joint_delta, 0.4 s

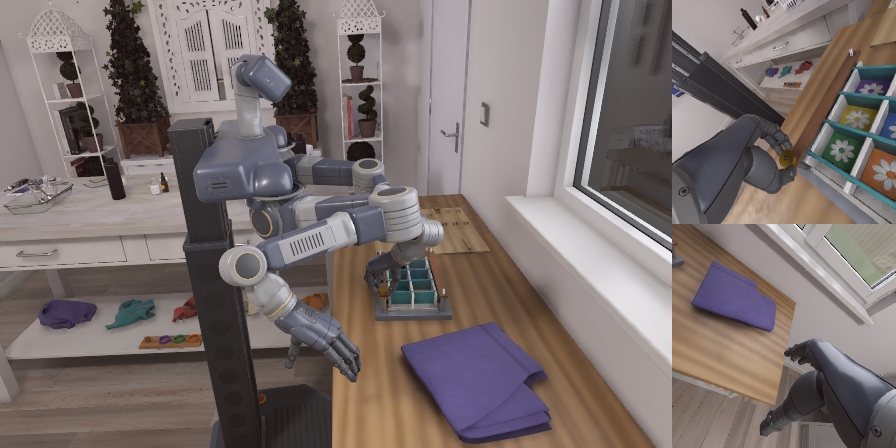R joints 45 101 89 111 -75 -115 -135, 140 -527 201, 0 0 -100, 96 -27 0, 96, tips 15 -12 123, 21 106 124, 4 106 125, -13 107 122, -28 104 102. L joints -33 85 -100 38 115 -114 -148, 341 -133 93, -3 3 -100, 76 -65 -4, 21, tips 15 -28 124, 24 -64 125, 6 -63 125, -10 -43 56, -22 -42 51. Torso joints 534. Base. Camera 113 -1178 755, 10 91 -40, 99 -13 -5

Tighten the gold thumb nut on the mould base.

R499503496499497498502500 L695486549680604731935508t501503500i500496500m500496500r500500500l500500500 T497 B500500500
